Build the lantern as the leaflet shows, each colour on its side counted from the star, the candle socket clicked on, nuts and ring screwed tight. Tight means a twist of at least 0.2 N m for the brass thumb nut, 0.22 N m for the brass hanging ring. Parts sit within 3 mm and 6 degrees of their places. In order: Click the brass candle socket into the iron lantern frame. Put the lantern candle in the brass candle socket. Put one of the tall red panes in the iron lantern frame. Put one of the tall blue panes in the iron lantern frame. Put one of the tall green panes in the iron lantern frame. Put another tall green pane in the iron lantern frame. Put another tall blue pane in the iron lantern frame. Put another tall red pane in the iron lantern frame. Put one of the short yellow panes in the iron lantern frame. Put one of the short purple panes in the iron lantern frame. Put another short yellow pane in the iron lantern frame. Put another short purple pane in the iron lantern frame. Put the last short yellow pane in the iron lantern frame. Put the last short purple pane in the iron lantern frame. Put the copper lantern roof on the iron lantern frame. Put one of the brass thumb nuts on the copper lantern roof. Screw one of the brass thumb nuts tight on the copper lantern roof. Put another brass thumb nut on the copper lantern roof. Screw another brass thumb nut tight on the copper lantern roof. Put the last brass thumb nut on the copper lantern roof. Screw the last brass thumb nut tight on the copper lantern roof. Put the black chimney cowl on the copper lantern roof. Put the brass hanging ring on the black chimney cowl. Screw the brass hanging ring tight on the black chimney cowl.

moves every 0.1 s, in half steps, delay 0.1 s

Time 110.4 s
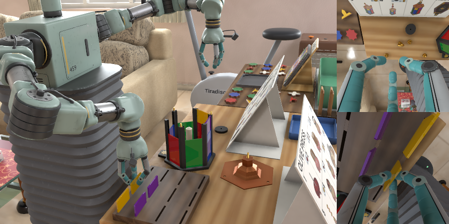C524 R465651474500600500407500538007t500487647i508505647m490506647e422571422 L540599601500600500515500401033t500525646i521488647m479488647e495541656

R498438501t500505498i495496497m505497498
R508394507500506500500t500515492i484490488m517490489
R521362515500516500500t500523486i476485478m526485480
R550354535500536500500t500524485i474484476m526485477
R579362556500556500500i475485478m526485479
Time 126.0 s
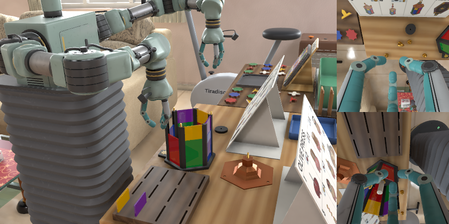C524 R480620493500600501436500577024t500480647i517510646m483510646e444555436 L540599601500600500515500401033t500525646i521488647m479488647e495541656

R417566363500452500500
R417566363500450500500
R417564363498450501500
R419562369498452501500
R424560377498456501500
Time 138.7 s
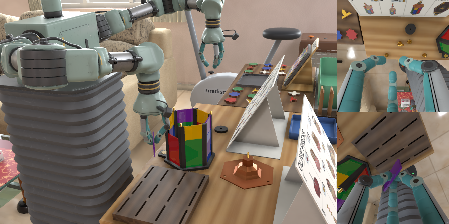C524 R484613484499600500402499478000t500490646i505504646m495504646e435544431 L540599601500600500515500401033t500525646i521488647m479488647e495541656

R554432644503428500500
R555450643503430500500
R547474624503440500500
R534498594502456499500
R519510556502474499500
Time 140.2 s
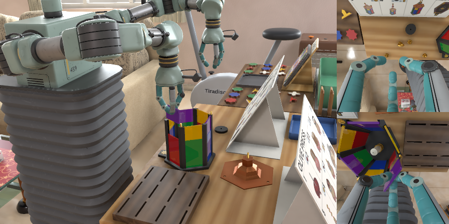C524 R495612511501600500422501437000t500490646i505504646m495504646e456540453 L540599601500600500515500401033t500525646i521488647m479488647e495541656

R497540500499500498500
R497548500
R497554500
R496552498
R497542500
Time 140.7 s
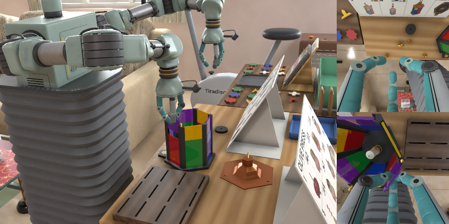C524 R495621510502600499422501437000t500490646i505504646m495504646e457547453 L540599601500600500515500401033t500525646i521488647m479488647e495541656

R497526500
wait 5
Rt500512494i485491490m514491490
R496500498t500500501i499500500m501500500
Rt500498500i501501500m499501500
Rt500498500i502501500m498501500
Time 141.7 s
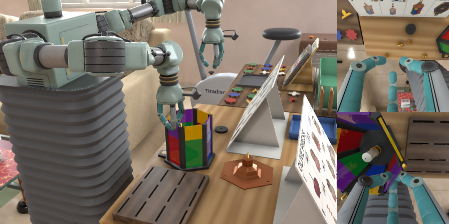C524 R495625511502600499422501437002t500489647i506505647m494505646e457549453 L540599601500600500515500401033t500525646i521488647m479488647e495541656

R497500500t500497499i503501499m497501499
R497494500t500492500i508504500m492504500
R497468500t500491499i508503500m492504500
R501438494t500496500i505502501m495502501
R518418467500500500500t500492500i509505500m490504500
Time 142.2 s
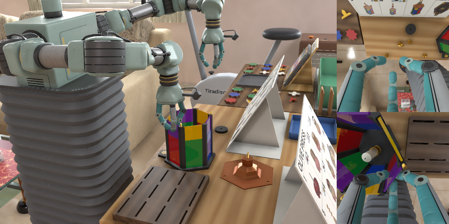C524 R495622510502600499422501437020t500480646i514509646m486509646e457547453 L540599601500600500515500401033t500525646i521488647m479488647e495541656

R536418434t500485500i515508500m485508500
R562440392501500502500t500487500
R578472363
R582518355501500502500
R577554364501500502500
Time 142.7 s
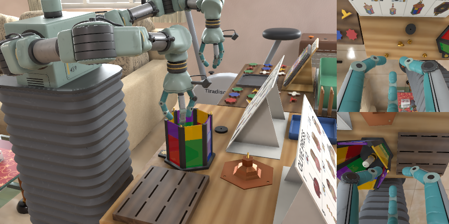C524 R505611494501600500422501437050t500466646i528516646m472517646e452541447 L540599601500600500515500401033t500524646i521488647m479488647e495541656

R560568389
R544560418498500501500
R523538451
hold
hold
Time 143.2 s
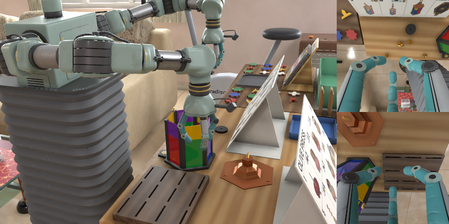C524 R516623475499600500422500437051t500466646i529517646m471517646e453548447 L540599601500600500515500401033t500525646i521488647m479488647e495541657

R498500497
hold
hold
B503500505
B510502519
B520503536
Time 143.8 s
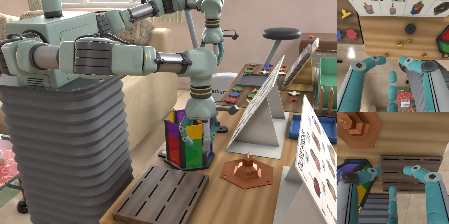C524 R517623476500600500423500436051t500466646i529517646m471517646e457548448 L539599602500600500516500401033t500525646i521488647m479488647e495541658

B525505547
B525504545
B517503531
hold
hold
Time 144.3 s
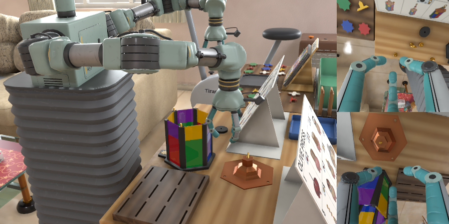C524 R540624492499600499432499426051t500466646i529517646m471517646e479548454 L545601620499600500529500404033t500525646i521488647m479488647e491541668

hold
hold
hold
hold
hold
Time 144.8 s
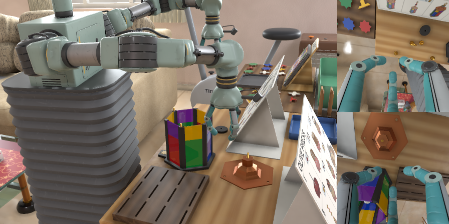C524 R537623491500600500432500427051t500466646i529517646m471517646e479549455 L543599619500600500529500404033t500525646i521488647m479488647e491541668

hold
hold
hold
hold
hold
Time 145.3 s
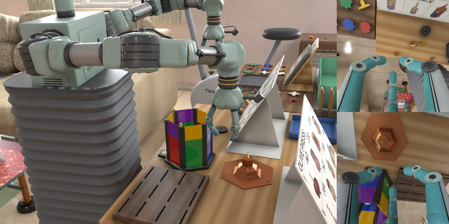C524 R537623491500600500432500427051t500466646i529517646m471517646e478548454 L543599619500600500529500404033t500525646i521488647m479488647e491541668

R518486504500502500500 L482500486500486500500t500503500i502498500m498499500
R538470507500506500500 L462502468500468500500i503498500m497498500
R569450514500510500500 L433504445500444500500t500503500
R589444517502512499500 L411508426500426500500
R585476517502512499500 L394512409500408500500e521532485
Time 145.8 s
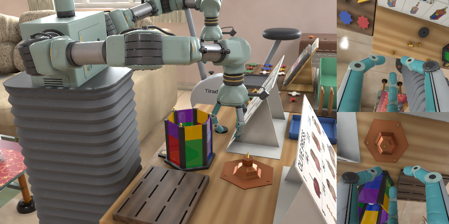C524 R546617493499600500429499430051t500466646i529517646m471517646e483547463 L535600613500600500551500414039t500528646i524486647m476486647e491543668

R565520514 L381514399500396500500e534560475
R536564508499506498500 L376514392500390500500e548574457
R517586503 L376514392500390500500e556574444
R503586498 L381514399500394500500e559564432
R498576497 L387512407500400500500
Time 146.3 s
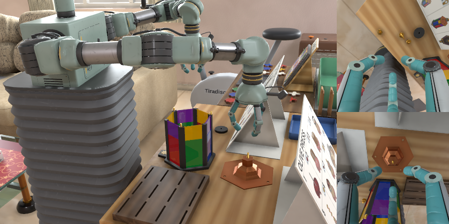C524 R555626495499600500426499433051t500466646i529517646m471517646e488556476 L514603594501600500592500461040t500528646i524486647m476486647e500554660

R494552499 L405510421498416501500
L426508440498434501500
R496510501 L453504463498456501500
L473500480
L488498491
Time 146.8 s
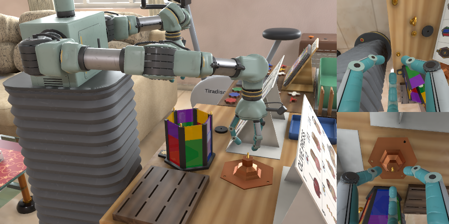C524 R556635495500600500426500433051t500466646i529517646m471517646e488561477 L498605581500600500599500511040t500528646i524486647m476486647e507561649

hold
hold
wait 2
L496498498
R493496498 L496498495
hold
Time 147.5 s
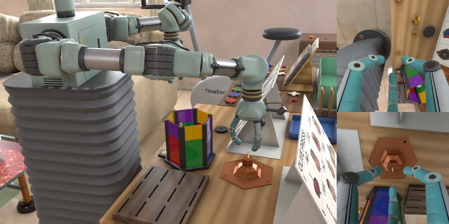C524 R556635495500600500426500433051t500466646i529517646m471517646e488561477 L498606581500600500599500512040t500528646i524486647m476486647e507561648

hold
hold
hold
R490522500 L496496498
R488546501
R488570501
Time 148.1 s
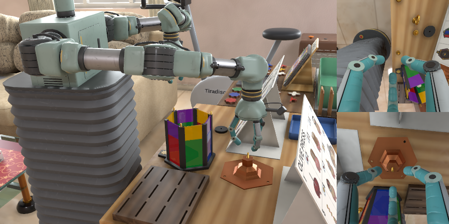C524 R555637495500600500426500433051t500466646i529517646m471517646e488562476 L498605580500600500599500512040t500528646i524486647m476486647e508561648

R493574500t500503500i497498500m503498500
R493566500t500511500i490494500m510494500
R494552499t500511500
R494530499t500511500i491495500m509494500
Rt500506498i492496497m507496497
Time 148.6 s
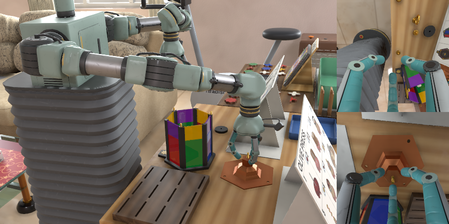C524 R554650495500600500426500433031t500476647i521512647m480512646e488571479 L498605580500600500599500512040t500528646i524486647m476486647e508561648

Rt500512494i484491491m515491492
Rt500519490i475485484m524486485
R494500499t500520490i475485484m524486485
hold
Rt500517492i478487487m520488488
Rt500516493i480488489m519489490
R494484499
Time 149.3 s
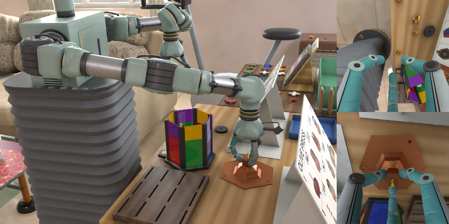C524 R554651495500600500426500433027t500478645i519511645m482510645e488571479 L498605580500600500599500512040t500528646i524486647m476486647e508561648

R494456499t500518491i477486486m522488487
R494414499t500517492i478487487m520489488
R496366498t500518491i477486486m522488487
R496334498t500521489i474485483m525486484
R494314499t500522489i473484482m526485483
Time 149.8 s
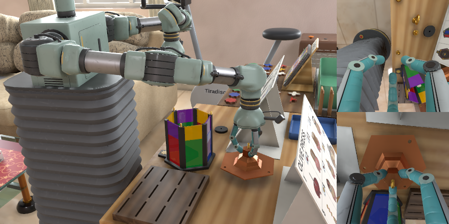C524 R554635495500600500426500433027t500478645i519511645m482510645e488560474 L498605580500600500599500512040t500528646i524486647m476486647e508561648

R486310505500496500500
R471316514501486502500
R444352529501470502500
R413404544501450502500
R386452561501434502500
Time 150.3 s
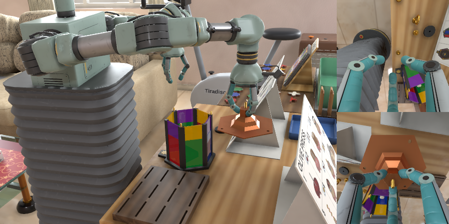C524 R548603498500600500435500424026t500478645i519511645m482510645e483538469 L498605580500600500599500512040t500528646i524486647m476486647e508561648

R363482573500420500500
R352496582500410500500
R345502586500406500500
R350504583501410502500 L497498500
R373504571501424502500
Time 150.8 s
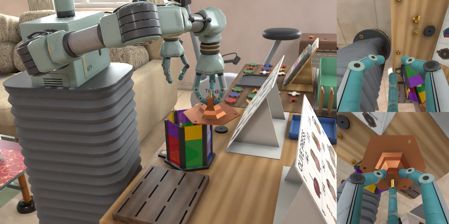C524 R518603516501600499494499400026t500478645i519511645m482510645e478532460 L498605580500600500599500512040t500528646i524486647m476486647e508561648

R403502551501442502500
R441500531501464502500
hold
hold
hold
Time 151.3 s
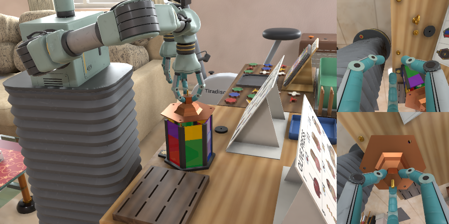C524 R509604521500600500515500401026t500478645i519511645m482510645e477531460 L498606580500600500599500512040t500528646i524486647m476486647e508561648

hold
hold
hold
R498494501
hold
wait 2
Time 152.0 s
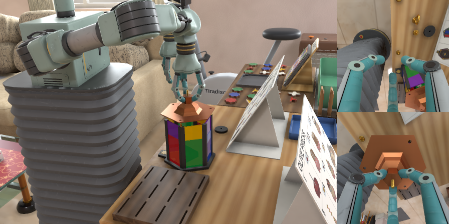C524 R509604521500600500515500401026t500478645i519511645m482510645e477531460 L498606580500600500599500512040t500528646i524486647m476486647e508561648

hold
R499500498
R499508498
R499514498
R498516497
R496516498
R496516498
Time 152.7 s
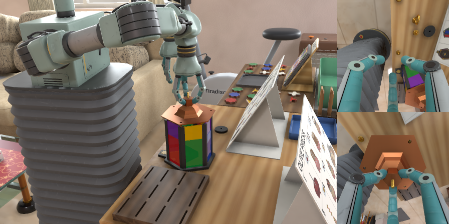C524 R509607521500600500515500401026t500478645i519511645m482510645e478533460 L498606580500600500599500512040t500528646i524486647m476486647e508561648

hold
hold
hold
R497502500t500516492i480487488m520489488
Rt500506498i493495497m507496497
Rt500499500i501500500m499500500
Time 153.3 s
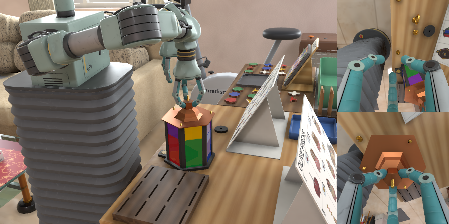C524 R509609521500600500515500401027t500478645i519511646m482511645e478534460 L498605580500600500599500512040t500528646i524486647m476486647e508561648

Rt500498500i502501500m498501500
Rt500497500i502501500m498501500
R497496500t500496500i503502500m497502500 L499500496i498501500m501501500
R497468500t500494500i505503500m494503500 L499518478500502500500t500499500i499500500
R495440494t500496501m495503501 L500540456500504500500
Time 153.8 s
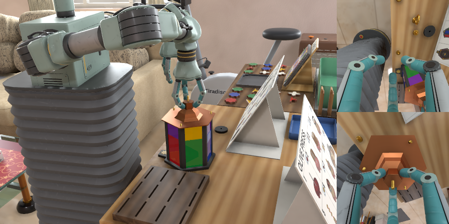C524 R509608521500600500515500401037t500473646i523513646m478513646e478534460 L498606580500600500599500512039t500528646i523487647m476486647e508561647

R486416468t500497501i503502501 L502572424500506500500
R476412433m498501501 L503598403500508500500
R460434388 L503614409
R450466353 L501620427499506498500
R440492331 L498620457
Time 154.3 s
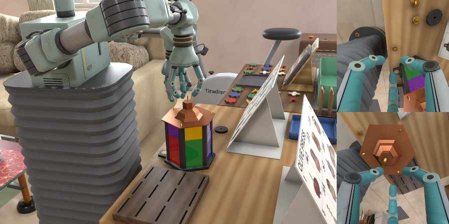C524 R505595507500600500515500401044t500470647i526515647m474515647e467525448 L499625564499600500600501508038t500527646i523486647m477487647e513574632

R437504323 L497618480
R435508324 L497606492
R435510324 L497588500
R437510323 L498556501
R437510323
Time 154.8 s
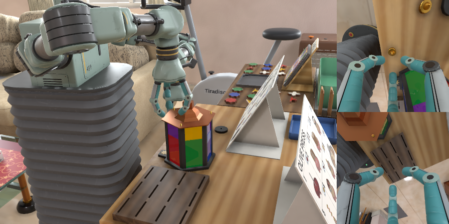C524 R491597468500600500515500401044t500470647i526515647m474515647e441529424 L499646561500600500600500507038t500527646i523486647m477487647e510586631

R439510326 L498508501
R442510337
R452508364
R464504397
R478500439
